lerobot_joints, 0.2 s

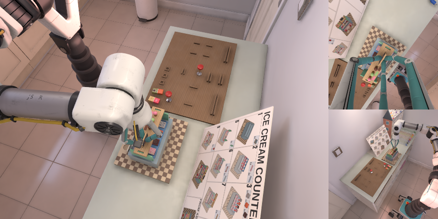R joints 126 53 -120 75 -73 90 12, 607 -369 1019, 2 -2 -100, -100 -9 -2, 6, tips 0 -12 199, 7 5 199, -6 5 199. Torso joints 296. Base. Camera 776 -541 1615, -22 43 -88, 92 40 -4
{"j1.pos": 125.8, "j2.pos": 53.5, "j3.pos": -120.2, "j4.pos": 74.8, "j5.pos": -73.0, "j6.pos": 90.0, "j7.pos": 11.7, "grip.pos": 3, "thumb_x.pos": 0.0, "thumb_y.pos": -12.0, "thumb_z.pos": 199.1, "index_x.pos": 7.2, "index_y.pos": 4.9, "index_z.pos": 199.1, "middle_x.pos": -5.9, "middle_y.pos": 4.7, "middle_z.pos": 199.2, "t1.pos": 296.0, "forward.pos": 0.0, "left.pos": 0.0, "turn_left.pos": 0.0}

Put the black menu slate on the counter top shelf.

{"j1.pos": 125.8, "j2.pos": 53.4, "j3.pos": -120.2, "j4.pos": 74.8, "j5.pos": -73.0, "j6.pos": 89.9, "j7.pos": 11.7, "grip.pos": 7, "thumb_x.pos": 0.0, "thumb_y.pos": -13.9, "thumb_z.pos": 199.1, "index_x.pos": 10.8, "index_y.pos": 6.4, "index_z.pos": 199.1, "middle_x.pos": -10.0, "middle_y.pos": 6.7, "middle_z.pos": 199.2, "t1.pos": 296.0, "forward.pos": 0.0, "left.pos": 0.0, "turn_left.pos": 0.0}
